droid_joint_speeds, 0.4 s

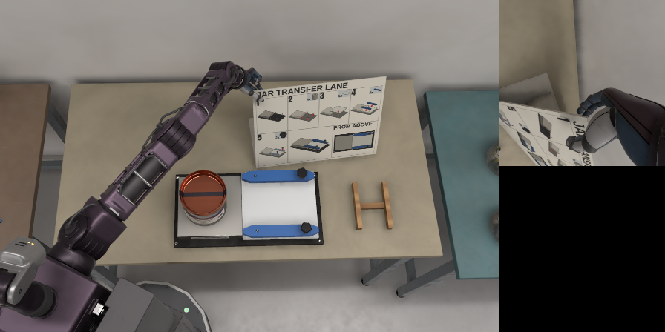R joints 59 108 -117 34 115 -44 -38, -86 -798 241, -76 -8 -64, 48 -73 -49, 38, tips 13 14 105, 20 65 105, 5 64 105, -8 34 55, -18 33 50. Torso joints 797. Base. Camera -371 -57 1608, 14 -35 -93, -90 -43 3

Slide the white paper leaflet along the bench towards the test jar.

[0.02, -0.01, -0.02, -0.03, 0.01, -0.01, -0.02, 0.69, 0.000, 0.011, 0.000, 0.000, -0.014, 0.000, 0.000, -0.014, 0.000, 0.000, 0.000, 0.000, 0.000, 0.000, 0.000, 0.000, 0.000, 0.000, 0.000]
